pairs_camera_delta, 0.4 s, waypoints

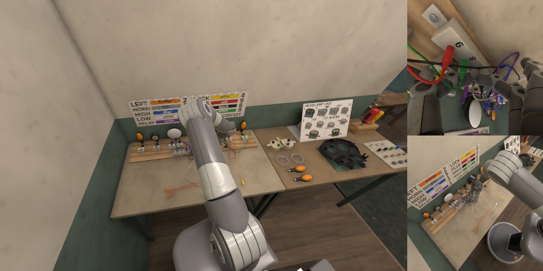R 14 82 1098, -47 44 76, -41 66 -63, 4, tips 0 -16 159, 30 95 176, 0 11 161, -30 94 176. Base. Camera 889, 0 -71 -71

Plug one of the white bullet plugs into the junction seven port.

position x=-1 y=+5 z=+5 rotation rx=-0.3 ry=+0.1 rz=+0.0 grip=-4 thumb thumb_x=+0 thumb_y=+17 thumb_z=-11 index index_x=+0 index_y=+0 index_z=+0 middle middle_x=+0 middle_y=-26 middle_z=-18 ring ring_x=+0 ring_y=+0 ring_z=+0 | base forward=+0 left=+0 turn_left=+0.0
